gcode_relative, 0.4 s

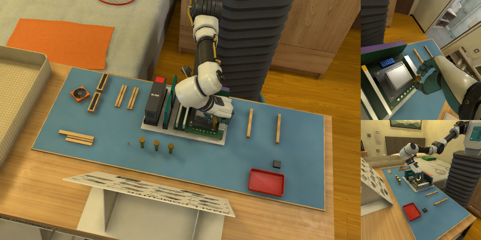R 556 -243 98, -1 0 -100, -14 99 0, 22, tips 15 28 124, 24 65 125, 7 66 125, -10 40 66, -21 39 60. Base. Camera 1211 -505 1113, -54 12 -83, 15 99 5

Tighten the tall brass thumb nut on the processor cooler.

G91 G1 X-0.1 Y0.1 Z0.3 A-0.1 B-0.4 C-1.6 S11.3
M100 (thumb) -0.1 5.9 0.0
M100 (index) 0.0 -5.9 0.1
M100 (middle) 0.0 -5.7 0.3
